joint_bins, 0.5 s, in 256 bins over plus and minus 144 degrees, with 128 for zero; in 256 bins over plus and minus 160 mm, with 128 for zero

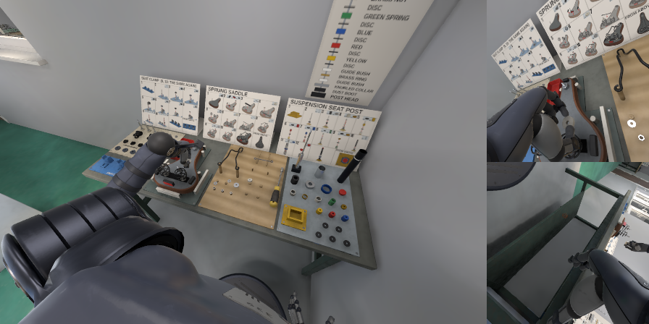R joints -50 12 -5 100 125 -31 135, 229 -164 702, 95 -2 -30, -5 98 -22, 96, tips 15 -12 123, 21 106 124, 4 106 125, -13 107 122, -28 104 102. L joints -21 43 28 128 27 -87 42, 383 476 933, 0 0 -100, -80 -60 0, 9, tips 18 -30 107, 18 -62 108, 6 -45 62, -10 -43 56, -22 -41 51. Torso joints 738. Head 32 49. Camera 117 41 1447, 56 35 -75, 52 -85 0

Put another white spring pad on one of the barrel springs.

128 128 128 128 128 128 128 255 128 128 128 128 128 128 128 128 128 128 128 128 128 128 128 120 126 145 122 138 134 114 0 128 128 128 128 128 128 128 128 128 128 128 128 128 128 128 128 128 128
